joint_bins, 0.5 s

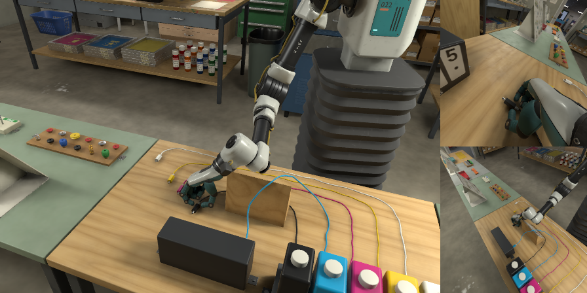R joints 3 22 75 -18 -68 109, 406 -512 4, 29 -3 -96, -12 -99 0, 10, tips 17 29 106, 17 65 108, 6 43 74, -10 40 66, -21 39 60. Torso joints 447. Base. Camera 1098 -396 703, -82 -7 -56, -10 99 3

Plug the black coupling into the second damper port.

131 126 121 126 133 129 23 128 130 128 128 126 128 128 128 128 128 128 128 128 128 128 128 128 128 128
